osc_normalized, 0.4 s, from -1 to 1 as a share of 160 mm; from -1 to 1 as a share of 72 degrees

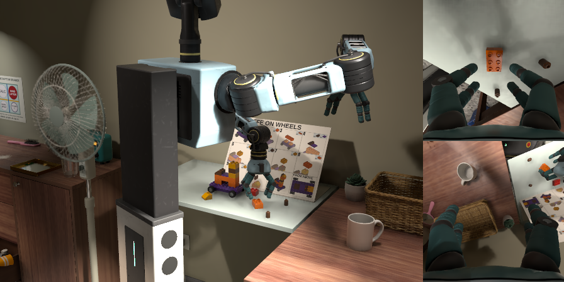R 491 -257 387, 0 0 -100, 0 100 0, 112, tips 19 -66 131, 19 66 131, -19 66 131, -19 -66 131. L 385 28 56, -6 -9 -99, 87 -50 -1, 52, tips 19 34 131, 19 -34 131, -19 -34 131, -19 34 131. Base. Camera -842 -1188 721, 61 75 -26, 77 -64 0

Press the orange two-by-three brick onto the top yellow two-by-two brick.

[0.000, 0.000, 0.000, 0.000, 0.000, 0.000, -1.00, 0.000, 0.000, 0.000, 0.000, 0.000, 0.000, 0.000, 0.000, 0.000, 0.000, 0.000, 0.000, 0.002, 0.000, -0.041, 0.000, 0.000, 0.000, 0.20, 0.000, -0.030, 0.000, 0.000, 0.034, -0.003, 0.000, 0.033, 0.000, 0.000, -0.031, 0.000, 0.000, 0.000, 0.000]
